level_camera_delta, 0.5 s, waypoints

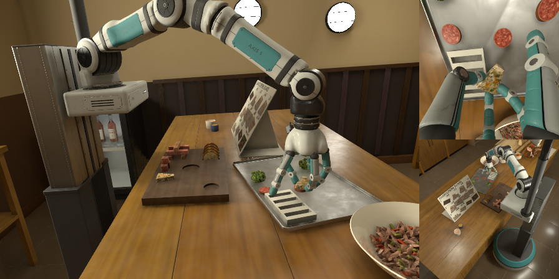R 226 331 622, 1 100 -1, 68 -1 -74, 30, tips 0 -23 146, 96 -31 142, 14 19 147, -13 18 146, -95 -30 143. Base. Camera 402, -2 30 95, 100 7 0

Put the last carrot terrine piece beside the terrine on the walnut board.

R386483526501539500485t500508496i500500500m495493496r505495497l502500501 B500500500
